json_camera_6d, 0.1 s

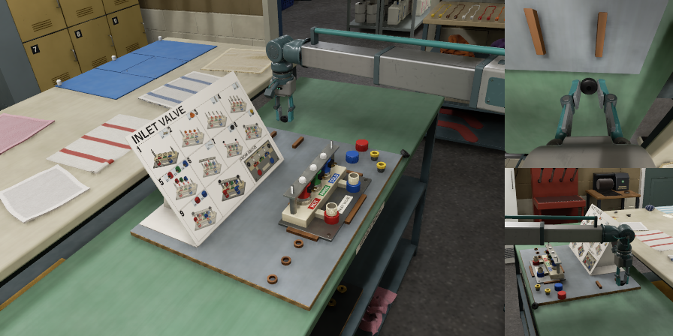R 108 -173 1438, 9 84 54, -88 -18 44, 28. Camera 709, -9 -84 -54
{"arm": {"position": [0.108, -0.173, 1.438], "rotation": [-0.463, 0.518, -0.719, -0.881, -0.184, 0.436], "gripper": 0.028}}

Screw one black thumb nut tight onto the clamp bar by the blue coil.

{"arm": {"position": [0.126, -0.167, 1.377], "rotation": [-0.228, 0.548, -0.805, -0.969, -0.048, 0.242], "gripper": 0.017}}
